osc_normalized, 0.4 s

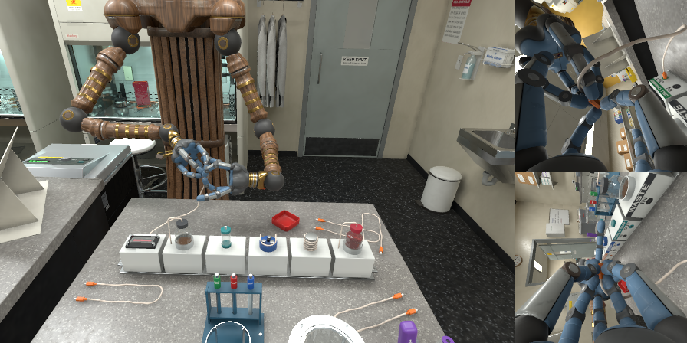R 590 175 238, 73 62 -28, -60 38 -70, 10, tips 0 -15 180, 15 0 180, 0 15 180, -16 0 179. L 621 181 231, 11 -99 10, -20 -13 -97, 5, tips 0 12 162, 116 0 177, 0 -12 163, -115 0 177. Base. Camera 1661 394 812, -88 0 -47, -1 100 2

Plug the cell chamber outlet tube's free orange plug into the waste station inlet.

[0.000, 0.000, 0.000, 0.000, 0.000, 0.000, 1.00, 0.000, 0.045, -0.023, -0.069, 0.000, -0.038, 0.000, -0.068, -0.039, 0.063, 0.000, -0.035, 0.000, 0.000, 0.000, 0.000, 0.000, 0.000, 1.00, 0.000, 0.000, 0.000, 0.000, 0.000, 0.000, 0.000, 0.000, 0.000, 0.000, 0.000, 0.000, 0.000, 0.000, 0.000]
